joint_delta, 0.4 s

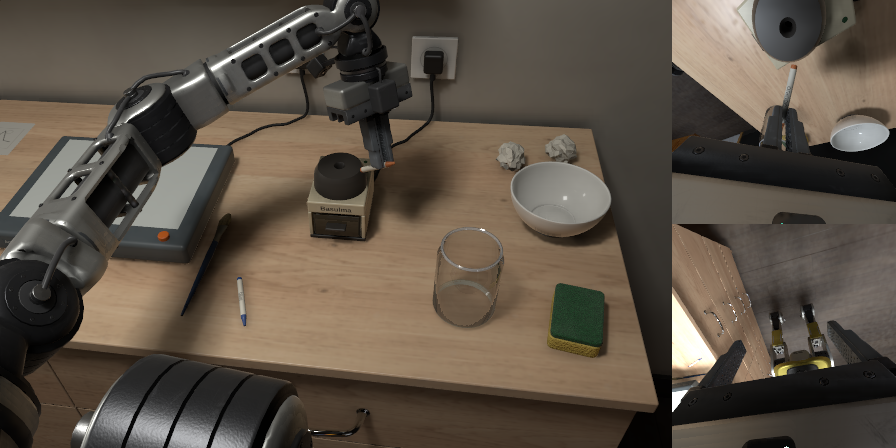R joints 123 13 -82 90 -57 103 -96, 342 7 303, 0 0 -100, 0 -100 0, 110. L joints 45 90 -25 61 -82 103 -70, 339 631 168, 21 -22 -95, 70 71 -1, 7. Torso joints 399. Camera 409 -80 705, -14 72 -68, 99 15 -4

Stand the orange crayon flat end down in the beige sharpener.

L551711205607857215592493
